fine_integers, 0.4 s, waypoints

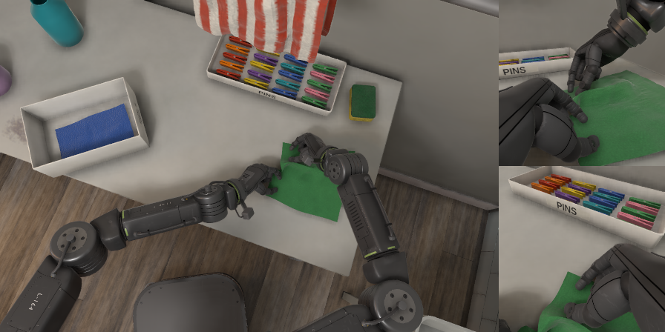R 523 -409 15, -2 59 -81, 95 -24 -20, 11, tips 13 22 105, 13 55 105, 5 37 63, -8 34 55, -18 33 50. L 446 -355 14, -18 -66 -73, -88 44 -17, 11, tips 14 -23 104, 13 -56 105, 5 -37 63, -8 -34 55, -18 -32 50. Camera 269 -253 970, 24 -4 -97, -13 -99 1
52267,-40949,1476,-20877,-15214,-4675,1070,1292,2223,10450,1287,5456,10520,538,3650,6252,-848,3352,5532,-1772,3325,4977,44650,-35470,1351,12502,-21872,6944,1052,1373,-2346,10359,1274,-5646,10517,526,-3670,6256,-850,-3417,5538,-1800,-3242,5006

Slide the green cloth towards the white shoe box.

52858,-39803,1153,-20915,-15158,-4655,1216,1273,2189,10438,1189,5857,10614,534,3659,6270,-853,3352,5525,-1744,3326,4995,42494,-32883,1275,12712,-21908,6894,1364,1082,-2054,10412,1264,-5639,10513,522,-3675,6270,-864,-3427,5459,-1741,-3247,4931
